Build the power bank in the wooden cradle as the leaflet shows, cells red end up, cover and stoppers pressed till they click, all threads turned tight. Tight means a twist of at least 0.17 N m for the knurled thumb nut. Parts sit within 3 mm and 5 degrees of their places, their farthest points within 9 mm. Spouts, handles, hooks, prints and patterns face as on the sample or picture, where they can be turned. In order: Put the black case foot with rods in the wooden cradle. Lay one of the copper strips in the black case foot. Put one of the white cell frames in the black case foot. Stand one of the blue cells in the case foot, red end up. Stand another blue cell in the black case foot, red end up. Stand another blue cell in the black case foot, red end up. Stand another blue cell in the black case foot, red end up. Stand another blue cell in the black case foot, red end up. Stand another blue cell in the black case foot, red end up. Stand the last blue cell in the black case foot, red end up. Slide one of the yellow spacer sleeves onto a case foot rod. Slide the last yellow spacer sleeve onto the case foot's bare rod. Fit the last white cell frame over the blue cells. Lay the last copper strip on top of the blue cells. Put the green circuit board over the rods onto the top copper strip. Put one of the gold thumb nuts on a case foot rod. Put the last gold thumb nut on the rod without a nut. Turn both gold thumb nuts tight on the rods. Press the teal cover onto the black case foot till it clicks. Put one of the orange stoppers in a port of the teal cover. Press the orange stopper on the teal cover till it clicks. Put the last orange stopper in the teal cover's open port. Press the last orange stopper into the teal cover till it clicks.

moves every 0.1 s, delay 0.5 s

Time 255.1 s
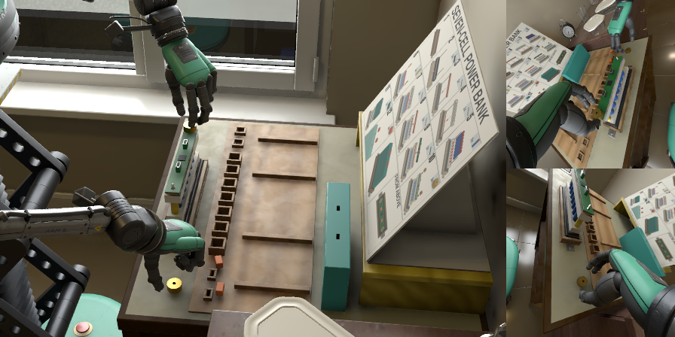C538 R467719461500600498563501577047t515516625i524577625m506577625r490540566l479539560e395629398 L470693540502600498437503578031t515477625i524430626m506430626r490460566l478461560e407662628

R500507500t500505500i500495500m500495500
R500504500t500505500i500495500m500495500
R500502500t500506500i500495500m500495500
R500501500t500506500i500495500m500495500
Rt500506500i500495500m500495500
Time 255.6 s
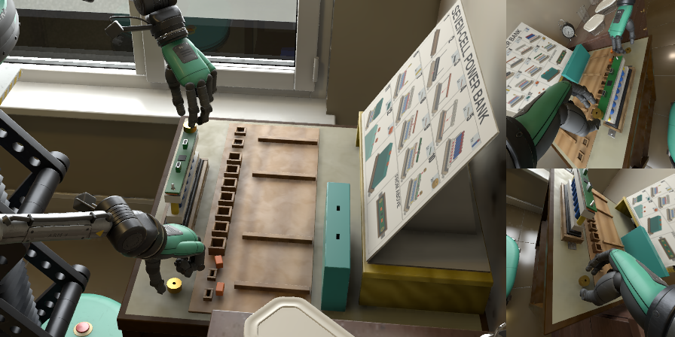C538 R467722461500600498563502578037t515521625i524573625m506572625r490540566l479539560e396630398 L470693540502600498437503578031t515477625i524430626m506430626r490460566l478461560e407662628

R500500500t500505500i500495500m500495500
Rt500503499i500499500m500499500
Rt500508497i499497498m500497498r500500499l500500499
Rt501514496i499495498m500495497r500500497l500500497
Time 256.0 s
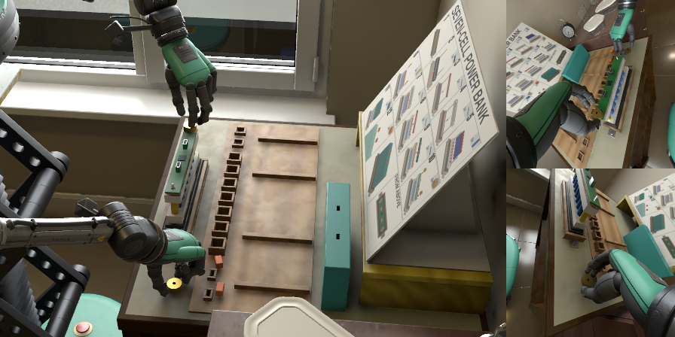C538 R467724461500600498563501578026t515526625i524567625m506567625r490540566l479539560e397631399 L470693540502600498437503578031t515477625i524430626m506430626r490460566l478461560e407662628

Rt501516495i499493498m500493497
Rr500500497
Rt501514496i499492498r500500497l501501498
Rl501501498
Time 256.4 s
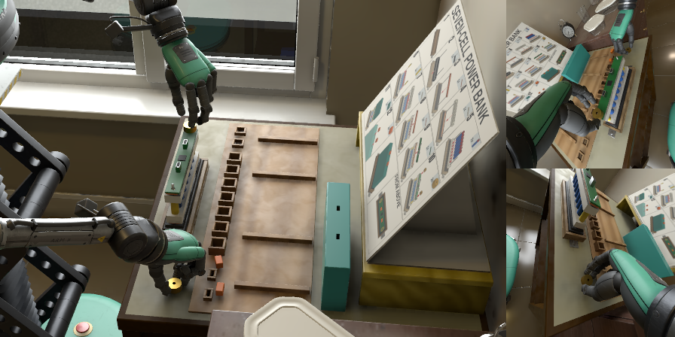C538 R467724462500600498563501578019t515529625i524564626m506563626r490540566l479539560e397631399 L470693540502600498437503578031t515477625i524430626m506430626r490460566l478461560e407662628

Rt501511497i499493498m500494498r500500497l501501498
Rt501509497i499494498m500495498r500500497l500500498
R500498500l500500498
R500488500r500501497l500500498
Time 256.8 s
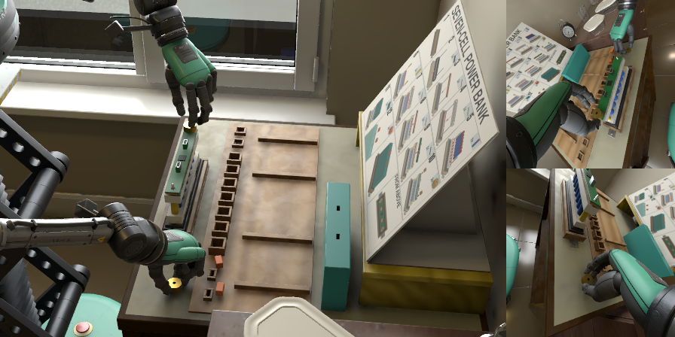C538 R467724461500600498563501578017t515532624i524564626m506563625r490540563l479539557e397631399 L470693540502600498437503578031t515477625i524430626m506430626r490460566l478461560e407662628

R499477502m500496498l500501498
R499468511500502500500
R498464521500504500500
R499463533500506500500t501512497r499501499l500501499
R498466541500508501500m499495499
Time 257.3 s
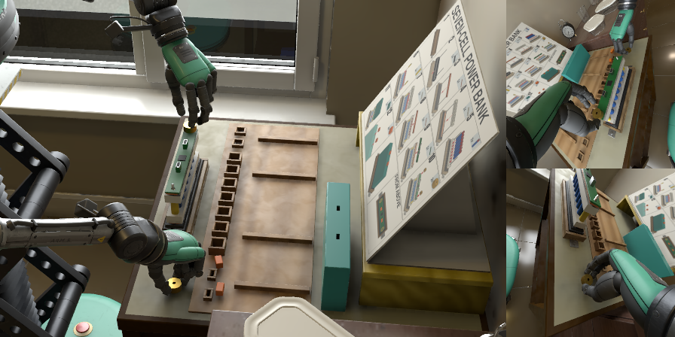C538 R466724461500600498563502578018t515531624i524563625m506563625r490540559l479540553e397631398 L470693540502600498437503578031t515477625i524430626m506430626r490460566l478461560e407662628

R499466546500508500500t501513496i499494498m499494498r500502499e521497508
R499467545500508500500t501514496i499493498
R498470542500508500500
R497476538500508501500
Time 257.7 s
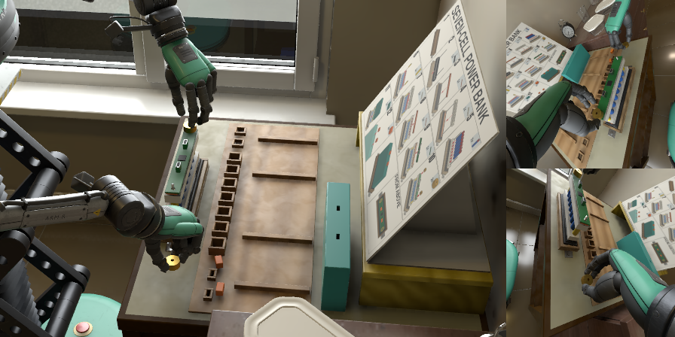C538 R466712466500600498565501576018t515531624i524563625m507563625r490541557l478541552e395628397 L470693540502600498437503578031t515477625i524430626m506430626r490460566l478461560e407662628

R498491526i498492498
R500506513
R500510504
hold
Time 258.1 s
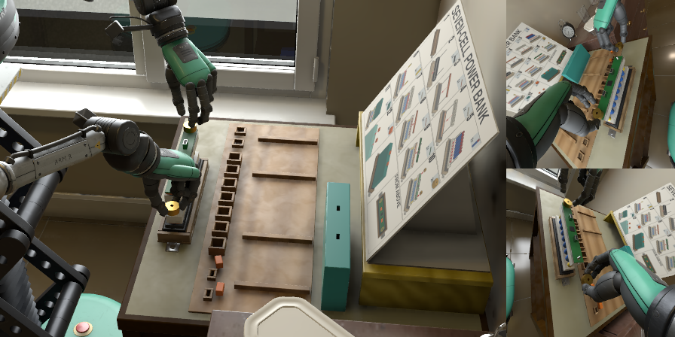C538 R466698484500600498573502568017t515531624i524563625m506563625r490542556l478542551e402627400 L470693540502600498437503578031t515477625i524430626m506430626r490460566l478461560e407661628

hold
hold
R500500499501500499500
R500500498503500498500
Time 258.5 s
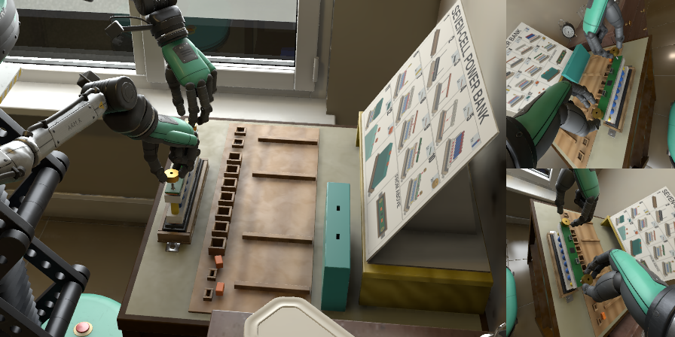C538 R465694495499600497577502563017t515531624i523564625m506563625r490543556l478542551e411630405 L470693540502600498437503578031t515477625i524430626m506430626r490460566l478461560e407661628

R499501498504500498500
R499502499
R500503499
R501503500
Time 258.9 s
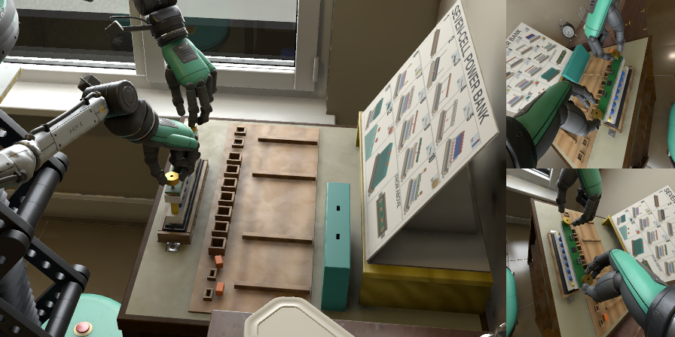C538 R465695495499600498577502563017t515531624i523564625m506563625r490543556l478542551e411630405 L470693540502600498437503578031t515477625i524430626m506430626r490460566l478461560e407661628

R500504500
R500505500
R500504500
hold
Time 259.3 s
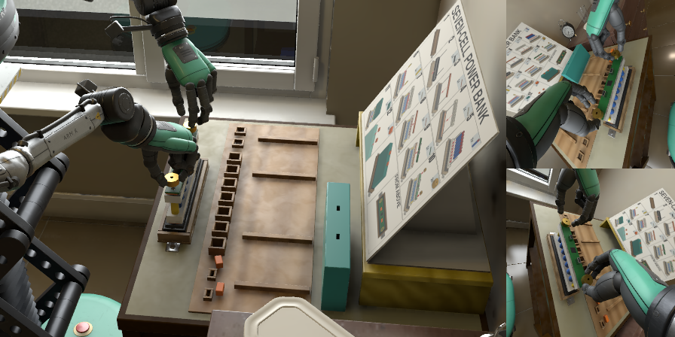C538 R465695495501600502577498563017t515531624i523564625m506563625r490543556l478542551e408630404 L470693540502600498437503578031t515477625i524430626m506430626r490460566l478461560e407661628

hold
hold
R500500500500502500500t500507499i500496499m500497499 L500501500500501500500
Rt501500500i500499500m500499500 L500503500
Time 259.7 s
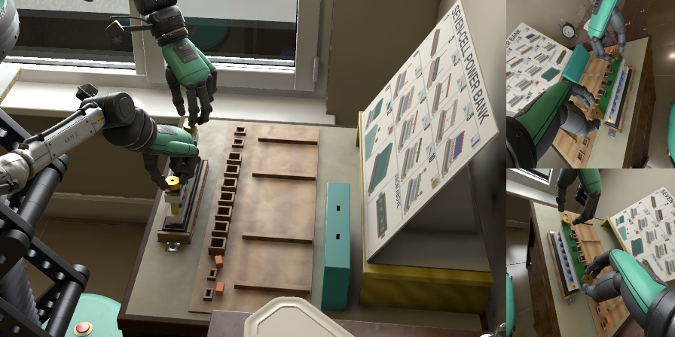C538 R465697495501600502577498563017t515531624i523564625m506563625r490543556l478542551e408631404 L470693540502600498437503578031t515477625i524430626m506430626r490460566l478461560e407661628

R499500500500495499500t500499500i500501500m500501500 L500504500500494500500
R499500500500485499500t500499500i500502500m500502500 L500504500500486500500
R499501499499476500500t500498500i500503500m500503500 L499503499500477500500
R500500499499470500500t500497500i500503500m500503500e508484501 L499503499500470500500
R501499499500467500500t500494500i500505500m500506500r500500503l501498502 L500503499500466500500
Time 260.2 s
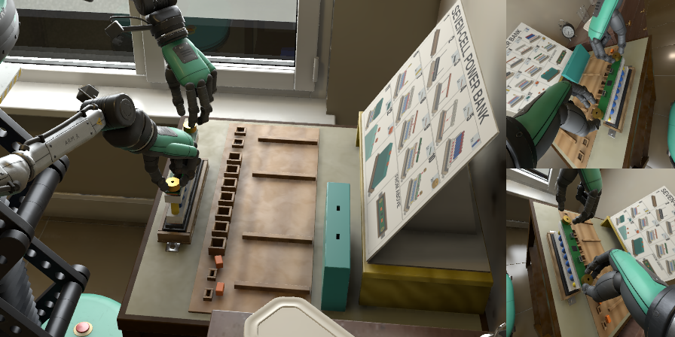C538 R465698495501600502578498562017t515531624i523564625m506563625r490543556l478542551e408631404 L470693540502600498438503578031t515477625i524430626m506430626r490460566l478461560e407661628

R501499500500467500500i500503500m501506500r500499504l500499503 L500504500500466500500
R501499500500467500500m501504500r500498507l501498506 L500503499500466500500
R500499501500466500500m501501500l500499504 L500503499501466500500
R500499501500466500500m500499500r499500504 L500503499501466501500
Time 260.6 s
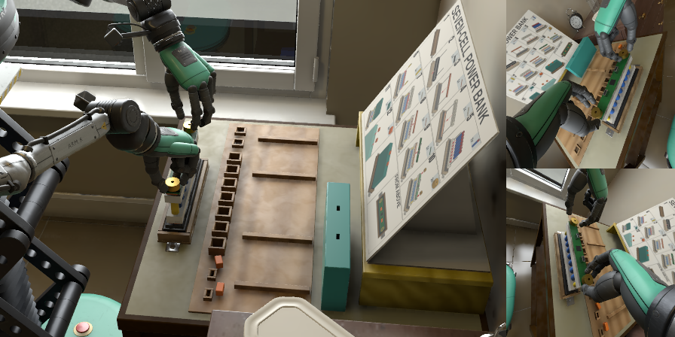C538 R465698495501600501565498576022t515529624i524566626m506565625r490543556l478542551e409629404 L470695540502600498425503566031t515477625i524430626m506430626r490460566l478461560e405664626

R500499501500466501500r500500502l500500502 L500503499501467501500
R500500501500466501500r500500502 L500502499500467502500
R501499501500467500500l500500502e521504521 L501501500500467502500
R501500500500469500500r500500502 L501500500500469502500
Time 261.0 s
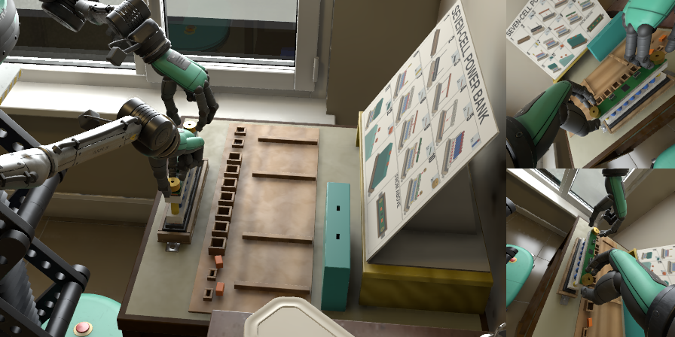C538 R465698494501600501523499597032t515524624i524570626m506571625r490542560l478541554e413626406 L470697539502600498403503522031t515477625i524430626m506430626r490460566l478461560e403674616

R501500500500471500500r500499501 L501499499500471501500e486515445
R500500501500474501500l501499501 L501500499500474501500e470516433
R500499500500478500500 L499501500500478502500e471509438
R500499500500486500500 L499500501501485501500e483502461
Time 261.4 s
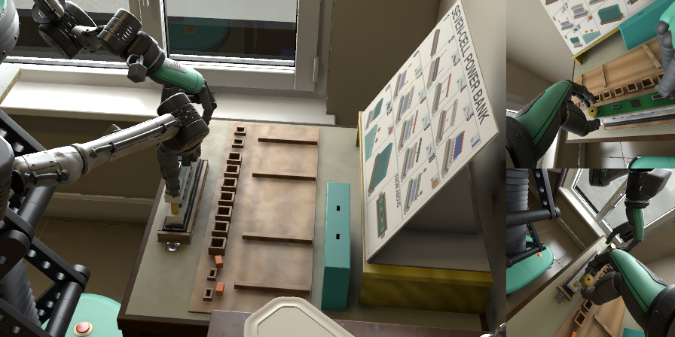C538 R465697495499600502474498597032t515523624i524570626m506570625r490541564l478540558e420630413 L470698539501600500403501474031t515477625i524430626m506430626r490460566l478461560e403682600

R500501501499494500500 L499501501
R500500501
hold
Rt500501500i500498500m500499500 Lt500498500i500502500m500502500
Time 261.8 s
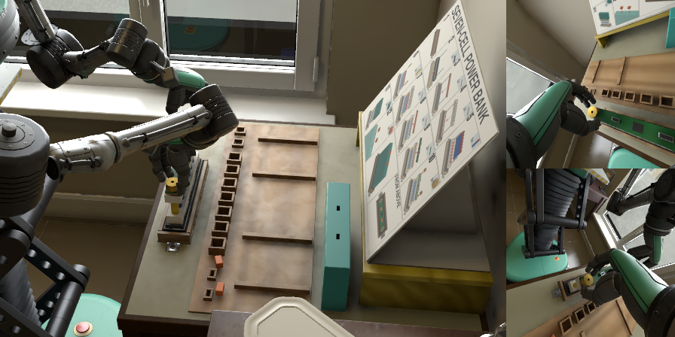C538 R466698495498600502436497577032t515523624i524570626m506570625r490540566l478539559e428631422 L470698539500600499423499436031t515477625i524430626m506430626r490460566l478461560e399688579

R500500499500502500500t500505500i500494500m500495500 L500499499500501500500t500494500i500506500m500506500
R500500499500503500500i500494500 L500499499500503500500t500494500i500507500
R500500500500504500500t500505500i500493500m500495500 L500499500500505500500t500494500i500507500m500506500
R500500501500505500500t500505500i500493500m500495500 L500500500500505500500t500495500i500507500m500506500
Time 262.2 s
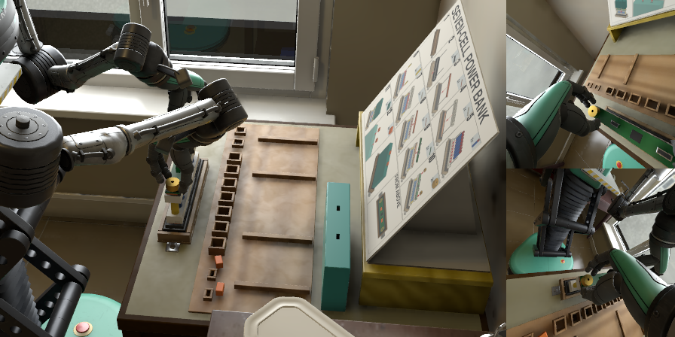C538 R466697495498600501427498568032t515523624i524570626m506570625r490540566l479539560e430631425 L470698539499600499432499426031t515477625i524430626m506430626r490460566l478461560e394688569

R500500500500509499500i500498500m500495500 L500500500500508500500t500500499i499502499m500506499
R500500499500514499500t499499500m500494500 L499500500500514499500t500494498i499504498m500503498
R500500499501522499500t500504499i499494498m500498499e486496482 L499500499501523499500t501486496i498507498m500505497r500500498l501499498
R499500499501530500500t502512496i498489497m500495497r500501498l500501498 L499499499501530498500t501480494i499510497m500507496r500500497
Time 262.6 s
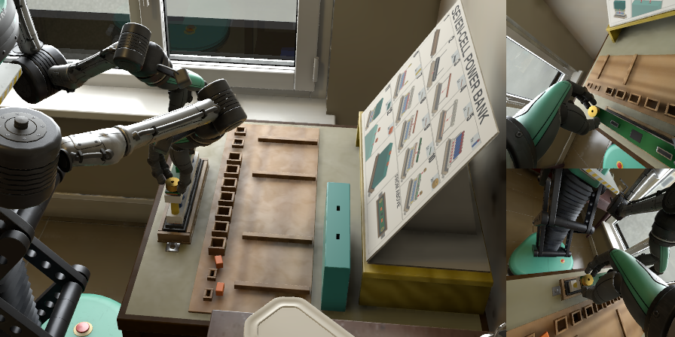C538 R466697495498600501428498570024t515527624i524566626m506567625r490540566l479539560e430631424 L470698539499600499431499428022t515472625i524435626m506434626r490460566l478461560e394688569

R499499499500534500500t503520493i498487496m499492495r500500497l500500497 L499499500500534498500t500485496i499508498m500506498l501500497e496498542
R499499499500535500500t504522493i498488496m499490495l501500497 L499500501500535498500i499509497r500500497l501500497
R499499499500536499500t504520494r500500497l501500497 L500500501500535498500m500506497r500500497
R499499499500536499500r500500497e480489482 L500500501500535499500t501484495i498509497m500507497l500500498
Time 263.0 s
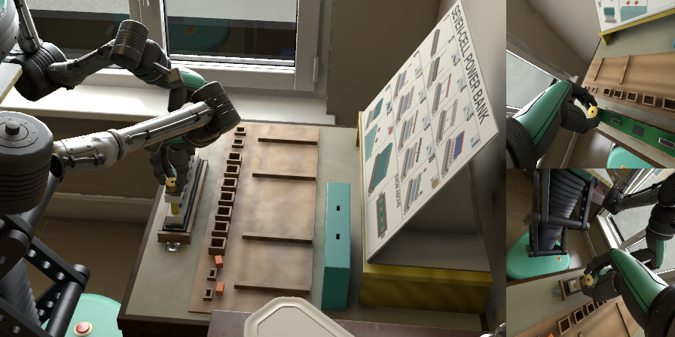C538 R466697495498600501438498579019t515529625i524564626m506563626r490540566l479539560e427631421 L470698539499600500422499437019t516472625i524438626m506438626r490460566l478461560e393689573

R499500499500536499500l500500498 L499500501500535500500t501482494i498510496m500508496r500500497l500500498
R499500499500536499500t505519494i497487496r500500497l500500498 L500499501499535500500t501480493i498511496m499509496l500500498
R499500499500535500500 L500500501499535500500r500499497l500499498
R499500500500535500500r500500497l500501498 L501499501499535499500l500499498e516479538
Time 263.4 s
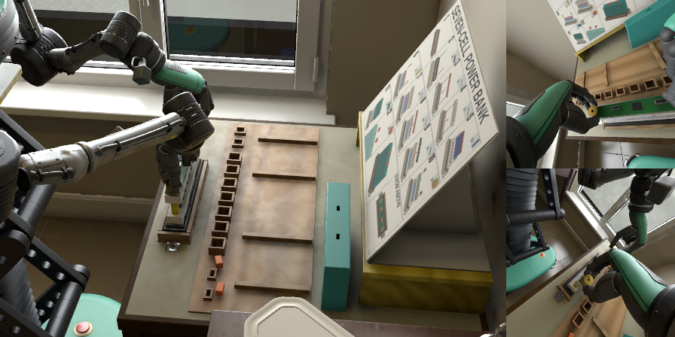C538 R465698495499600501479499598016t514531624i524561626m506563625r490540563l479539557e419630412 L470698539502600501402502480017t516470624i524438626m506438626r490460563l479461557e391688588

R499500500500535499500 L501499501500535500500r500499498l500499498
R499500500500536499500 L501499501500535500500
R500500500500536499500m500491496r499501499l500501499 L501499501499535500500
R500500501500536499500 L501499501499535500500r500499499l500499499
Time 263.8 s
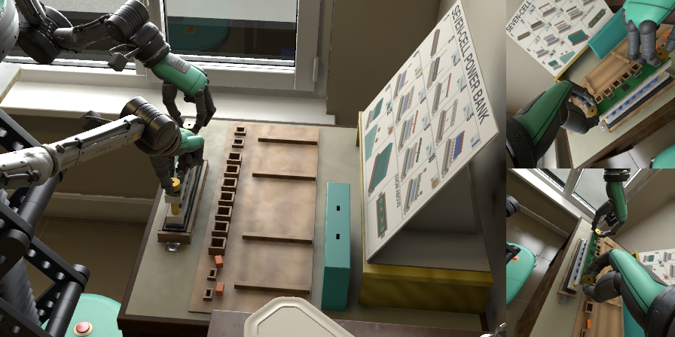C538 R465698495501600501531499595016t514531624i524562626m506563625r491540560l479539554e412626406 L470698539502600500405502531016t516469624i524438625m506438625r490460559l479460554e391683603

R500500501500536499500e513516513 L501499501499535500500
R500500501500536499500r500501499l500501499 L501499500499535500500
R500500501500536500500 L501499500500536501500t501481494r499498499
R500500501500535500500 L501499500500536501500t501484495i498510497m500507497
